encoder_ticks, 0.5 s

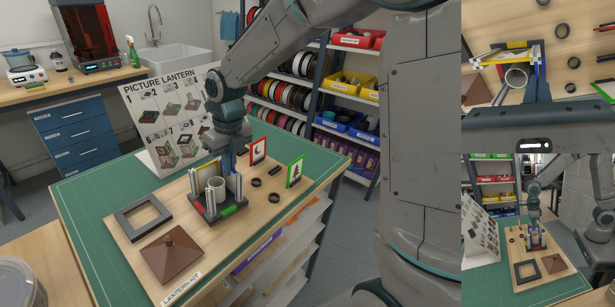R joints 12 16 21 114 -7 51 1, 491 42 107, 0 0 -100, 19 -98 0, 3. Torso joints 434. Camera 49 236 492, 75 -34 -57, -43 -90 -2
2189,2232,2285,3341,1967,2633,2063,3,434

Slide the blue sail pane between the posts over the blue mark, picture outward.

2189,2232,2285,3341,1967,2633,2063,19,434
